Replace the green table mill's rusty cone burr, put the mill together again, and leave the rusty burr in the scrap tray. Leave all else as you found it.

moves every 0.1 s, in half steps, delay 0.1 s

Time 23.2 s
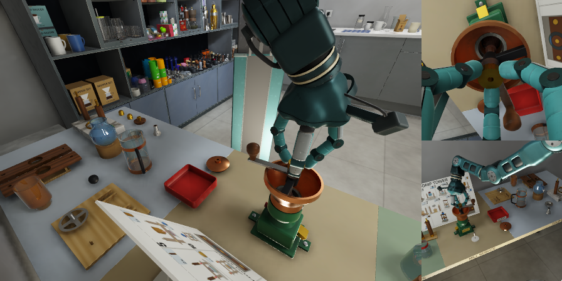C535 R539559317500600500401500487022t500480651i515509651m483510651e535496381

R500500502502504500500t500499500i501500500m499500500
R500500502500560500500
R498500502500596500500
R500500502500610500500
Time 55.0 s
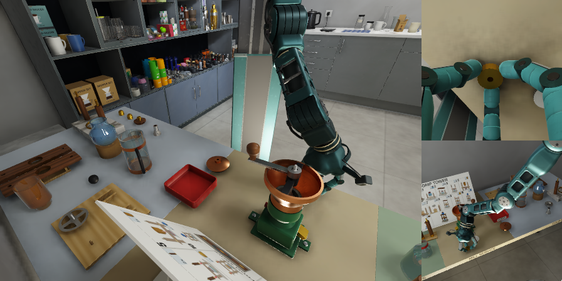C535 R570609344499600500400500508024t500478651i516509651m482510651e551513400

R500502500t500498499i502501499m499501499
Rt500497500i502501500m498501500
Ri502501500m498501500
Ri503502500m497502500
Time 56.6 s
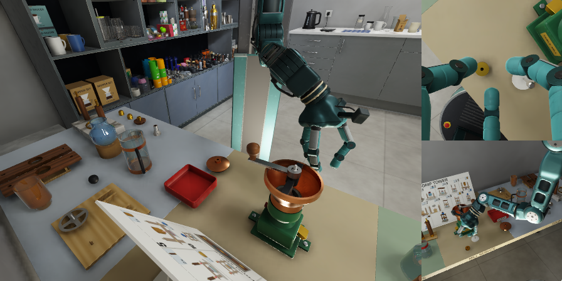C535 R567580341508591460404518521036t500473652i523513652m478513652e549525433

R474438480475512492500
R469440475483514494500
R467444471495514494500
R464448465510512497500
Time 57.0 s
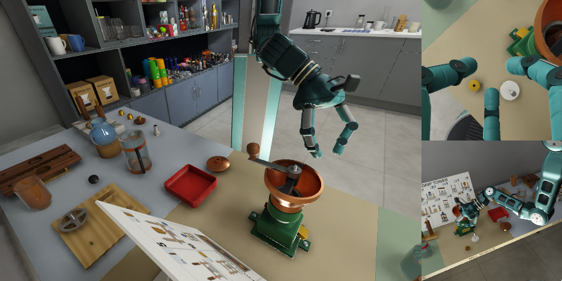C535 R561566336509583445408527527036t500473652i523513652m478513652e549526438

R460452462522512500500
R456458458530512499500
R451464455534512499500
R447474453536512498500
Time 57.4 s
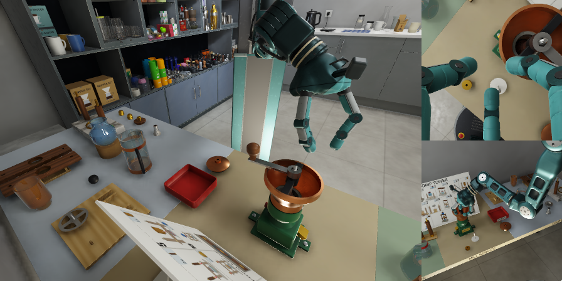C535 R552557328506591459411523539036t500473652i523513652m477513652e546523425

R449486453536514496500
R454500458536514496500
R462512465532512497500
R476524476526508497500
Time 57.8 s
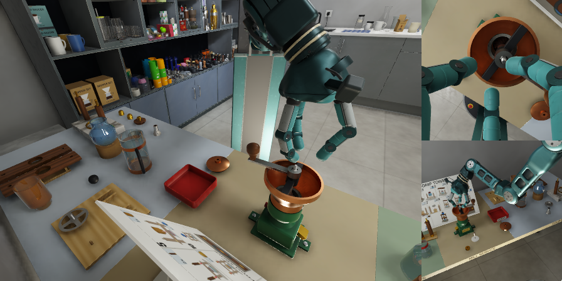C535 R541555320505599485416513553036t500473652i523513652m477513652e539514403

R487532489518506498500
R496530496510504499500
R500524500
R502518500
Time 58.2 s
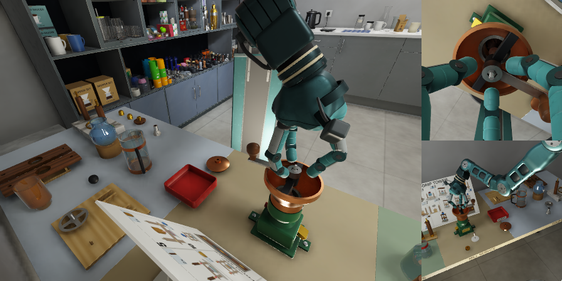C535 R539561317506600497418507557036t500473652i523513652m477513652e537508394

R500512500t500504500i496498500m503498500
R500506500
R500504500t500504500i496497500m504498500
Rt500504500i496497500m504498500
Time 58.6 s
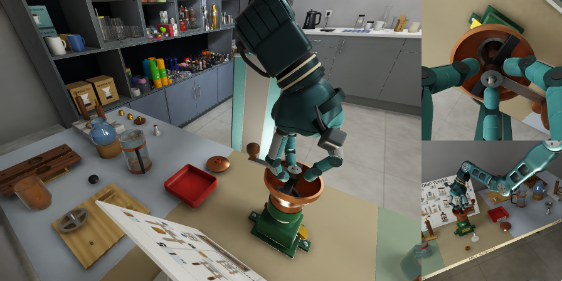C535 R539563318506600496418507557030t500477652i520512653m480512652e537508394

Rt500504500i496497500m504498500
Rt500504500i496497500m504498500
Rt500504500i495497500m501499500
Rt500504500i499500500m499500500
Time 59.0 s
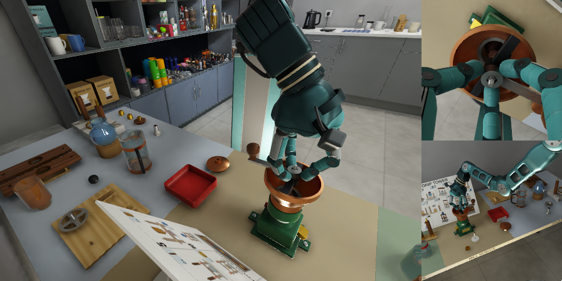C535 R539564318506600496418507557022t500481652i516509653m483510653e537508394

Rt500506497i490494495m510494495
Rt500514492i480488487m521488488
Rt500517490i476486484m525486485
R500498500500500502500
R502492500505500508500
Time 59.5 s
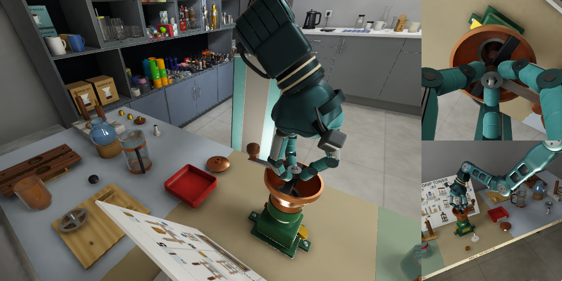C535 R539564317506600496418507557018t500483651i514508652m484509652e537508394

R502486500509500511500t500517491i476487484m524486485
R500480500t500519490i473485482m527485482
R500474502i473485481m527484481
R500466502500500502500t500519489i472485480m528484480
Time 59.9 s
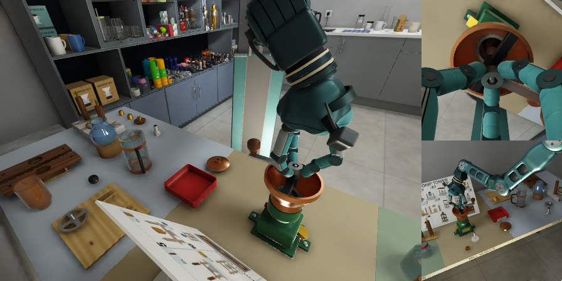C535 R539561317501600500418500557017t500484651i514508652m484509652e538507392

R499464508t500520489m529484480
R501472526t500522487i469483477m531482477
R501488550
R504512578i469483476
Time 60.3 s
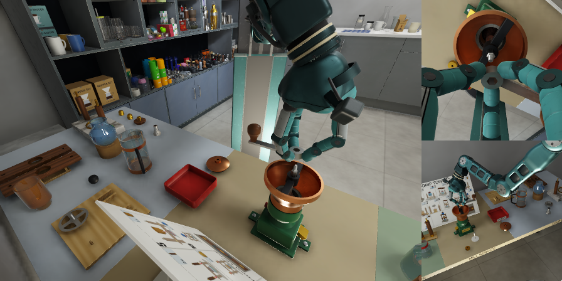C535 R539554321500600500418500557017t500484651i514508652m484509652e538508394

R503530596i469483476
R504546602
R502556598
R503566592i469484476m532482476
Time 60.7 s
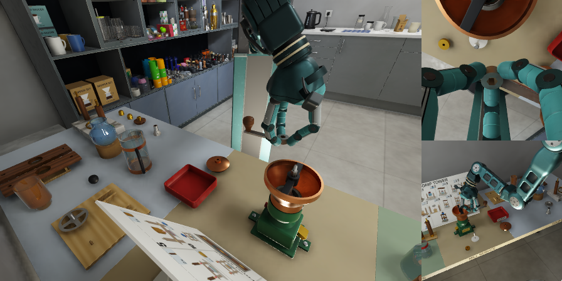C535 R539562342500600500418500557017t500484651i514508652m484509652e541518411

R502576584i469484476
R501586576i469484476
R502592566i469484476
R501598554i469484476
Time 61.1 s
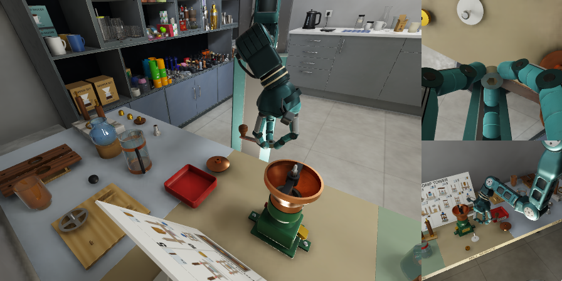C535 R540579359500600500418500557017t500484651i514508652m484509652e545525430

R502602540i469484476
R500598524i469484477
R499586512i469484477
R500564504i469484476
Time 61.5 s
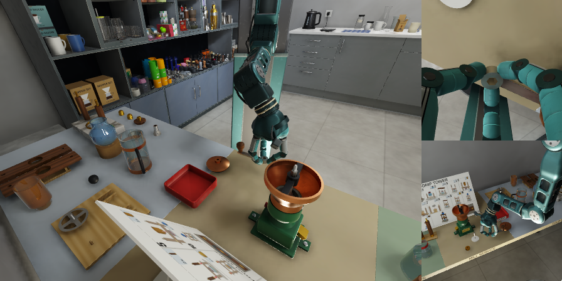C535 R540600367500600500418500557017t500484651i514508652m484509652e547526437

R500542500i469484476
R500524500i469484477
R500514500t500514493i480490488m521488488
R500508500t500502499i496498498m504498498
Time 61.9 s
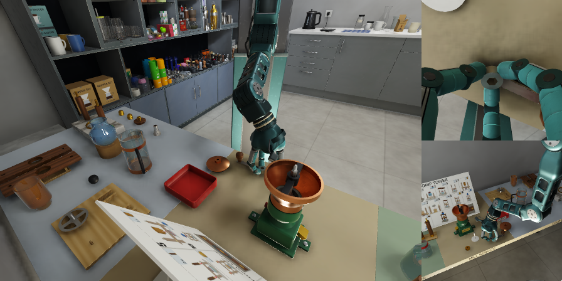C535 R540609367500600500418500557017t500484651i514508652m484509652e546525434

R500504500t500499500i501500500m499500500
Rt500499500i501501500m499501500
Rt500499499i502501500m498501500
Rt500498499i502501500m498501500
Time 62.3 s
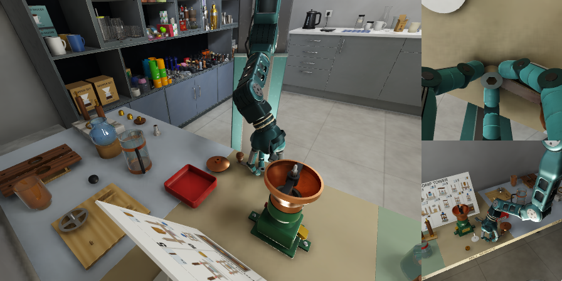C535 R540609367500600500418500557021t500481651i515509652m483510652e546525434

Rt500493500i508504500m494503500
Rt500492501i509505501m493504501
Rt500495501i510506501m492504501
R500494502t500497502i508505502m493504502
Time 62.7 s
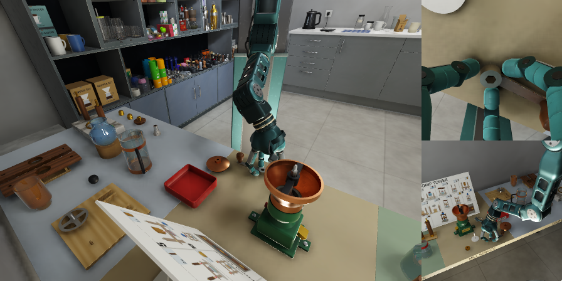C535 R540609367500600500418500557032t500475651i520512651m479512651e546525434

R500482502500500500500t500498502m496503502
R500462500492500501500t500502500i496498499m504498499
R500446498484500502500t500508496i486492495m513492495
R501434494474500503500t500500499i497498500m502499500
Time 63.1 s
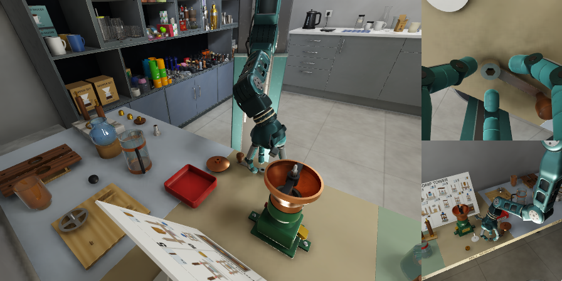C535 R540604367499600496418502557037t500474652i524514652m476514652e547526437

R501426488466500503500t500497501
R500424482464500504500
R499426474462500504500t500497501i504502501m496502501
R498430464462500504500t500493500i507504500m493504500
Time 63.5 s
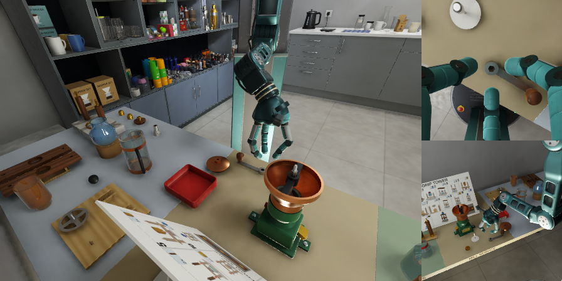C535 R540588363497596472418514555036t500473652i522513652m477513653e551526448

R500432458464500504500t500499500i502501500m499501500
R499436454470500503500t500495500i505503500m495503500
R499440450478500502500t500499500i502501500m499501500
R498442442494500501500t500492500i506504500m494504500
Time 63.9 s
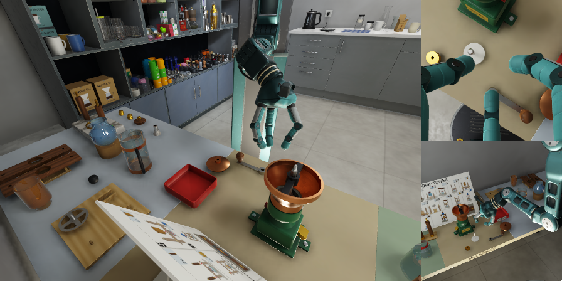C535 R540573353495586450417524551045t500469652i527515653m473516653e553526453

R498446438510500499500t500499500i501501500m499501500
R497450430522500498500t500494500i505503500m495503500
R497456428530500495500t500499500i501501500m499501500
R497460424536500494500t500493500i506504500m494503500
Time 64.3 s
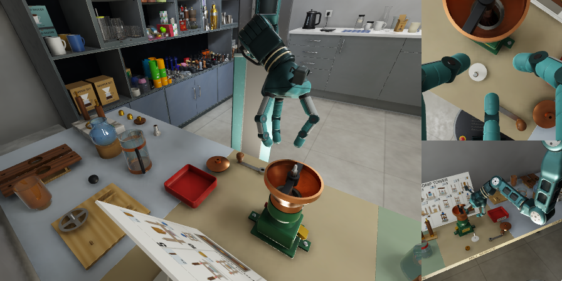C535 R539562339496591458418521553055t500464653i531518653m469518653e547526438

R496466422538500496500t500489500i510505500m491505500
R499478424538500496500t500485500i514508500m486508500
R499492430536500496500t500483500i516509500m484509500
R499508446532500497500t500482500i516509500m483510500
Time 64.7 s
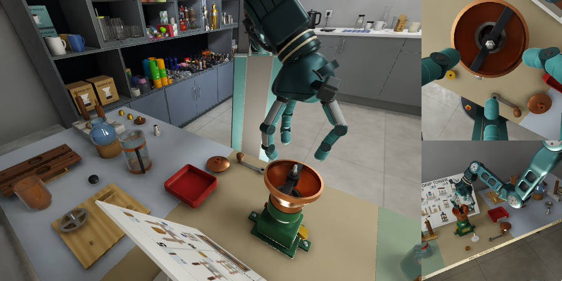C535 R539557324499599485418508557080t500451653i542524653m459524653e541517409

R498526464524500498500t500485500i513508500m486508500
R498542484514500499500
R500550498m496502499
R500542502
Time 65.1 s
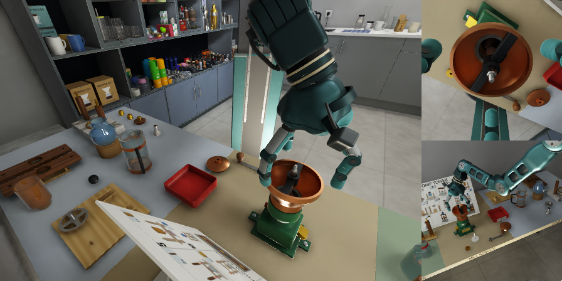C535 R539563317500600501418500558115t500434653i557533653m443533653e538507392

R500526502t500507500i500500499
R500514500t500513500i495497500m505497500
R500508500t500512500i491495500m510494500
Rt500504500i490494500m511494500
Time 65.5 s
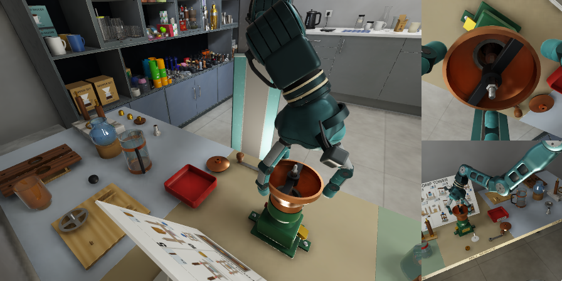C535 R539568318500600500418500557107t500442653i555532653m445532652e538507392

Rt500493500i490494500m511494500
Rt500498500i495497500m505497500
Rt500507500i486492500m514492500
Rt500516499i478487497m522487497
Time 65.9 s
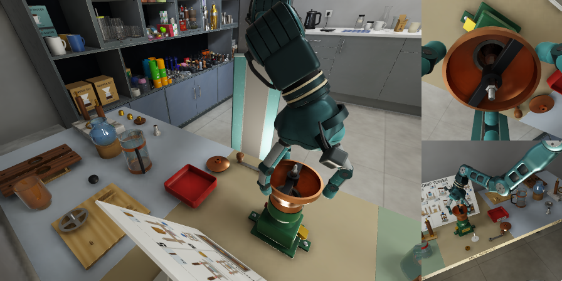C535 R539568318500600500418500558101t500440653i551529653m450529652e538507392

Rt500515499i477487497m523487497
hold
R500488500
R500472500
R500444500
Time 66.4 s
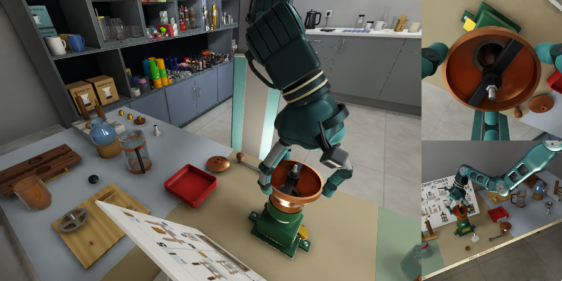C535 R539568318500600500418500557098t500442653i550529653m451528652e538507392

R500418500
R500400500
R500392500
R506406501
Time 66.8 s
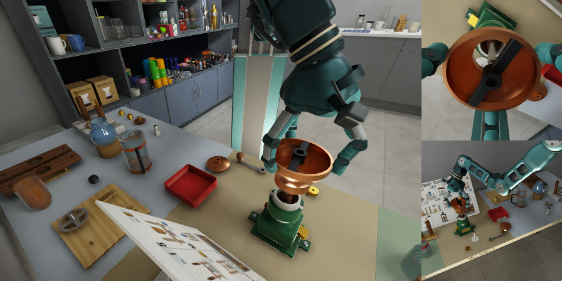C535 R539552318500600500418500557098t500442653i550529653m451528652e538506391

R516430502
R535466505
R551502507
R563538510
